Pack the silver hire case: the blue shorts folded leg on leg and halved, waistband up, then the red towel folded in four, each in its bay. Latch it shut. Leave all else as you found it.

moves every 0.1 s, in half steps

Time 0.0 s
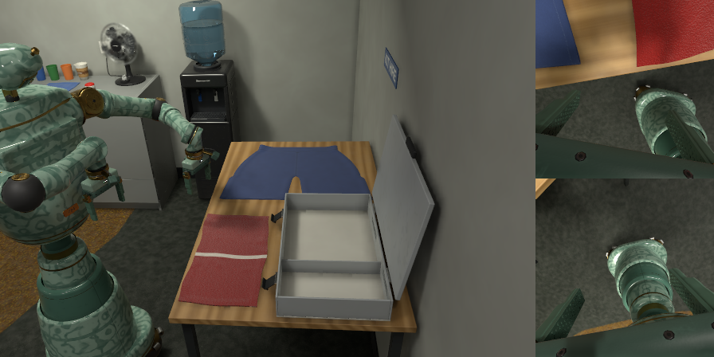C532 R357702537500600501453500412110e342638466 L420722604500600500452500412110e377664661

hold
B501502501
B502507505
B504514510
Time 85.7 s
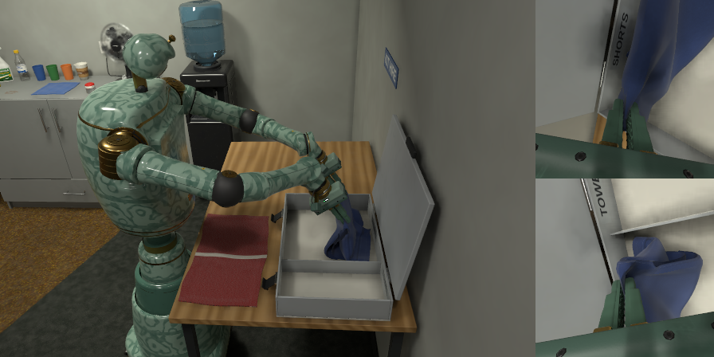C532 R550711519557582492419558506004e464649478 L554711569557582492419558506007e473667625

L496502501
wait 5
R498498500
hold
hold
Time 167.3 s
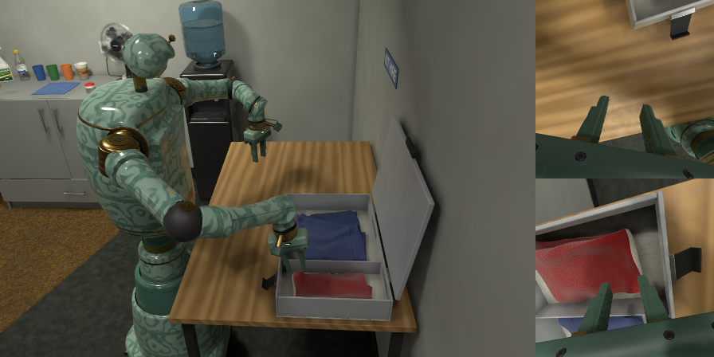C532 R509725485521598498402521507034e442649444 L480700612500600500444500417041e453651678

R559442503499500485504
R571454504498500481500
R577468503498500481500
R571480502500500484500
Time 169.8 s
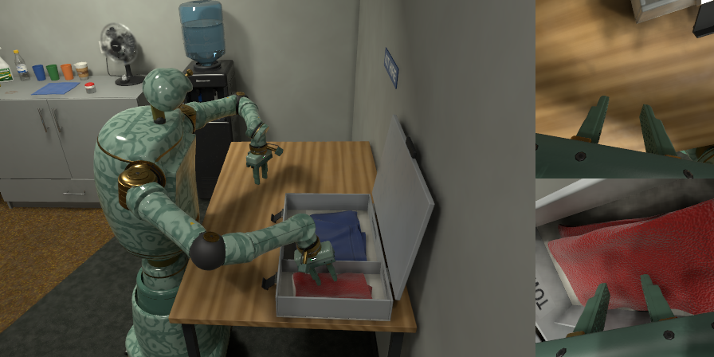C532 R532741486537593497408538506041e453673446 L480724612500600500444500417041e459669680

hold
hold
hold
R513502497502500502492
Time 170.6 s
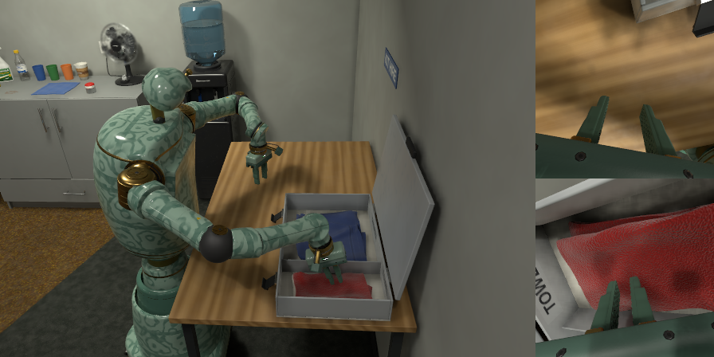C532 R540741484532595498405532507015e458673452 L480724612500600500444500417041e459668680

R545500494500500510493
R545498494500500510500
R542498495500500508494
R538498496501500506500
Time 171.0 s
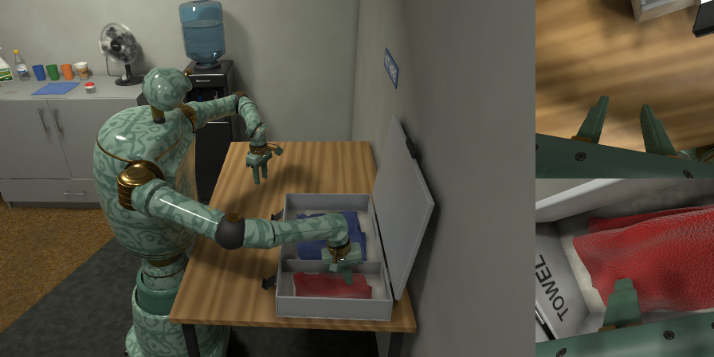C532 R549741483524597498403524507000e466673464 L480724612500600500444500417041e459668680

R531498497501500504500
R517498498
R504500499
R498500498500500500500
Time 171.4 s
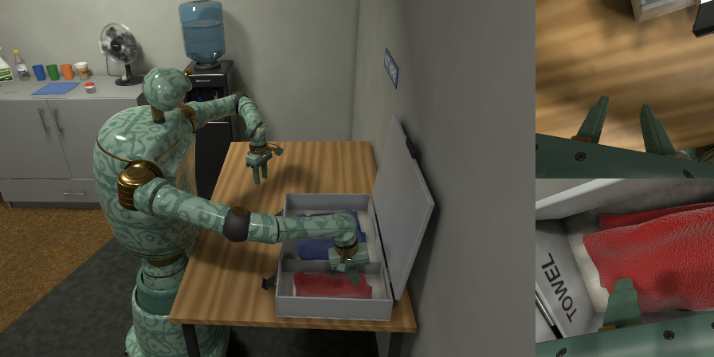C532 R552741483523597499403523507000e470673472 L480724612500600500444500417041e459668680

hold
hold
R500508500
R498518498
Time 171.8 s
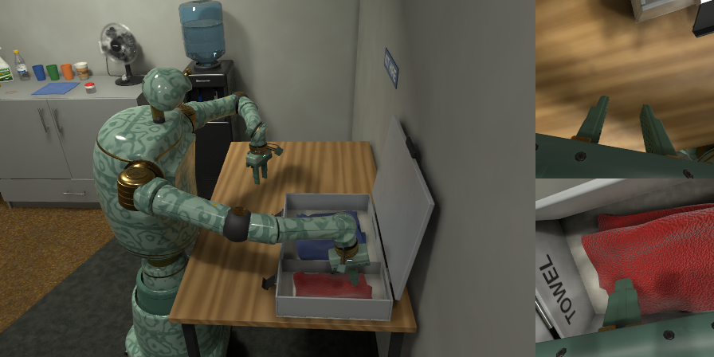C532 R552742483522597499403522507000e470673472 L480724612500600500444500417041e459668680

R498520498
R499516496
R499512494
R498510491
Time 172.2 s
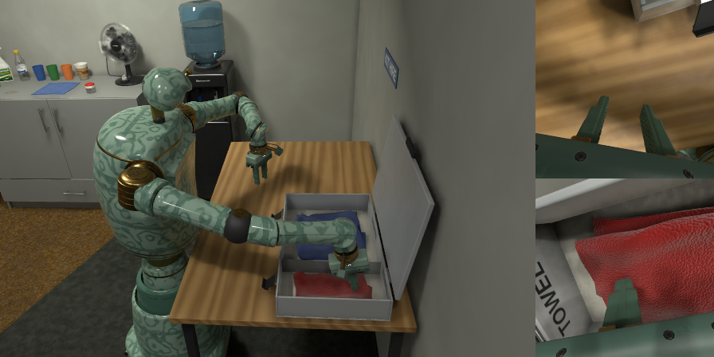C532 R552746481522597499403522507000e470675473 L480724612500600500444500417041e459668680

R499506487
R498504483
R498502483
R498500483
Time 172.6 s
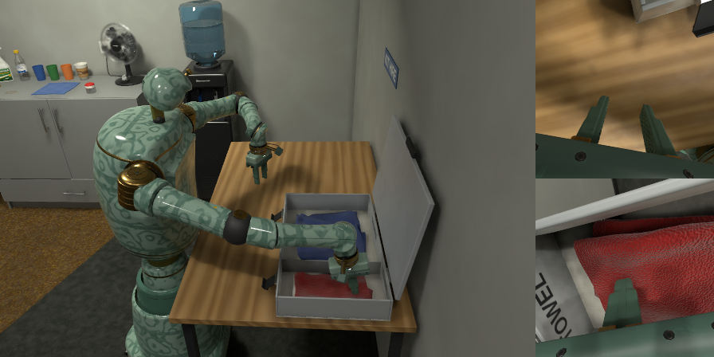C532 R552747478522597499403522507000e469676473 L480724612500600500444500417041e459668680

R498500483
R498500483
R498500483
R498500483
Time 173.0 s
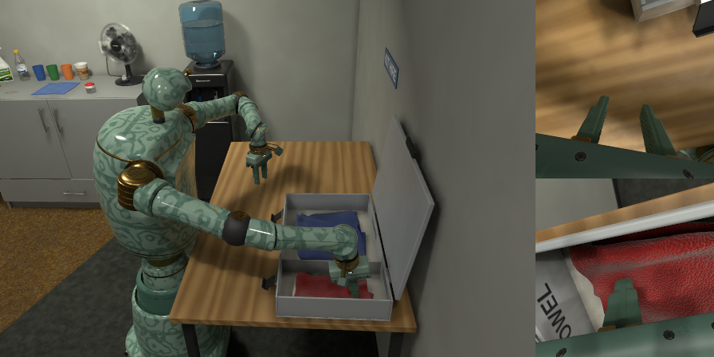C532 R552747475522597499403522507000e469676472 L480724612500600500444500417041e459668680

R498500483
R498500481
R498500481
R498500483
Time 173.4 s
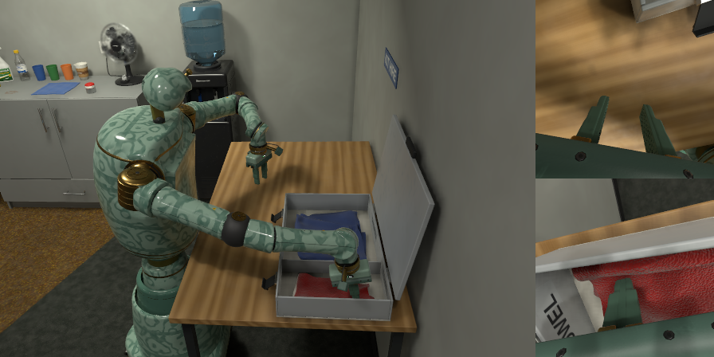C532 R551747471522597499403522507000e469676471 L480724612500600500444500417041e459668680

R498500483
R498500481
R498500481
R498500483
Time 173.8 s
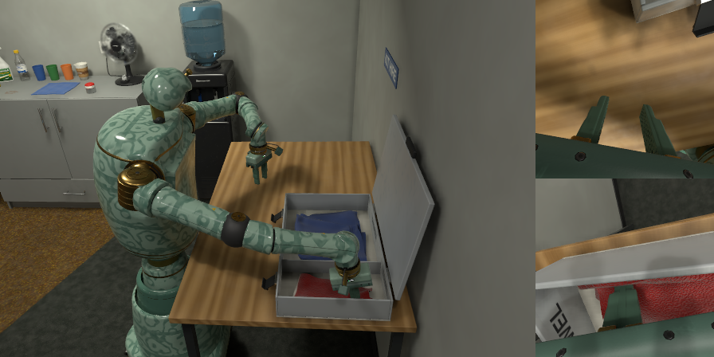C532 R551747468522597499403522507000e468676470 L480724612500600500444500417041e459668680

R497500487
hold
hold
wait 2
R500486500
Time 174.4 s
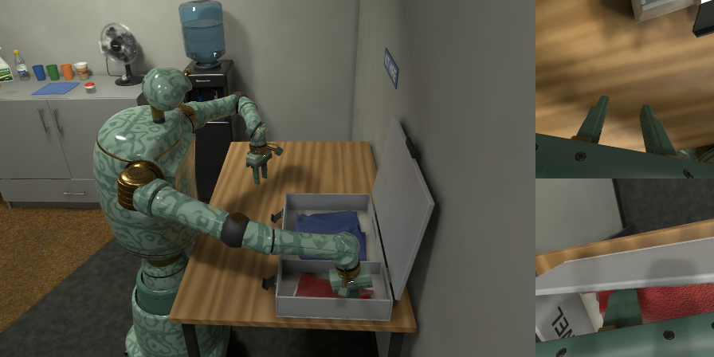C532 R551747466522597499403522507000e468676470 L480725612500600500444500417041e459668680

R500472500
R500466502
R498466510
R498470526500500498500
